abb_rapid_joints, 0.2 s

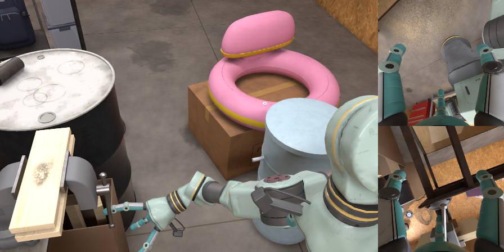R joints 95 -15 130 83 137 71 3, 745 -291 825, 89 15 -43, 24 66 72, 142, tips 0 -82 147, 71 41 147, -73 37 146. L joints 139 12 -103 69 -94 134 -82, 450 54 1207, 0 0 -100, 0 -100 0, 142, tips 0 82 147, 71 -41 147, -71 -41 147. Torso joints 256. Camera 649 237 1648, -12 -75 -65, -99 16 -1
T_ROB_R: MoveAbsJ [95.2,-15.4,130.0,83.0,137.4,71.5,2.5], vmax, fine, tool0;
T_ROB_R: g_MoveTo 142.1;
T_ROB_R: Set_thumb [0.0,-82.1,146.6];
T_ROB_R: Set_index [70.7,40.8,146.7];
T_ROB_R: Set_middle [-73.4,37.4,146.1];
T_ROB_L: MoveAbsJ [138.9,12.1,-103.2,68.8,-94.3,133.7,-82.1], vmax, fine, tool0;
T_ROB_L: g_MoveTo 142.1;
T_ROB_L: Set_thumb [0.0,82.0,146.6];
T_ROB_L: Set_index [71.1,-41.0,146.5];
T_ROB_L: Set_middle [-71.1,-41.0,146.5];
Set_torso [256.0];

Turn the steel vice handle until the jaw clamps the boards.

T_ROB_R: MoveAbsJ [101.1,-22.6,131.3,88.2,137.9,67.5,6.0], vmax, fine, tool0;
T_ROB_R: Set_thumb [0.0,-81.8,146.7];
T_ROB_R: Set_index [70.7,40.8,146.8];
T_ROB_R: Set_middle [-67.9,37.8,147.7];
